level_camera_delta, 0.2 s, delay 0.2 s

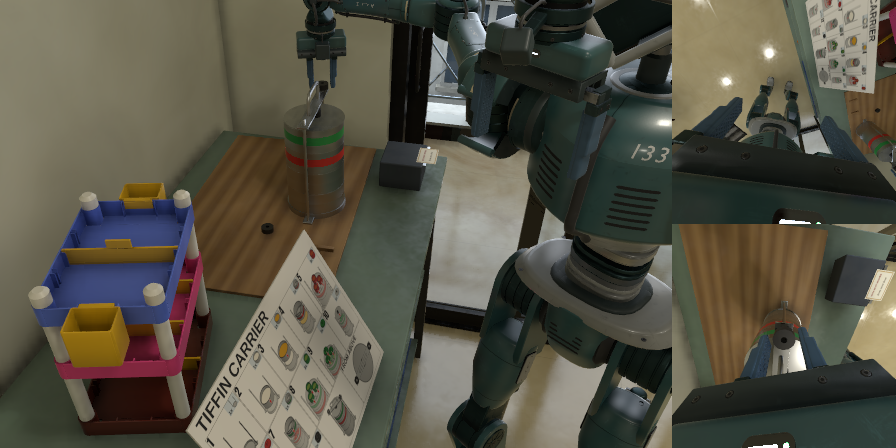R -38 619 1400, 0 100 6, 99 -1 11, 39. L 199 329 583, 0 100 0, -67 0 74, 110. Base. Camera 916, 0 60 80, 100 1 0

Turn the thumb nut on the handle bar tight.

R500500500495415496500 L500500500 B500500500
